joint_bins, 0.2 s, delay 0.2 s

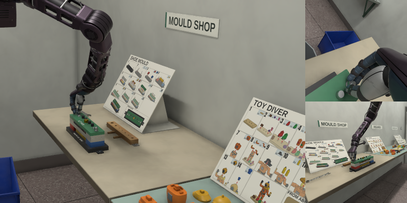R joints 59 51 -117 95 116 -23 -85, 321 -150 89, -1 0 -100, -11 99 1, 6, tips 13 29 104, 20 46 105, 5 49 106, -9 36 47, -18 35 43. Torso joints 854. Base. Camera -592 -1534 594, 67 69 -27, 72 -69 4

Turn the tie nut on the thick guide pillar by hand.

136 110 126 111 131 82 79 54 128 126 128 128 131 128 128 131 128 128 128 128 128 128 128 126 128 128 128
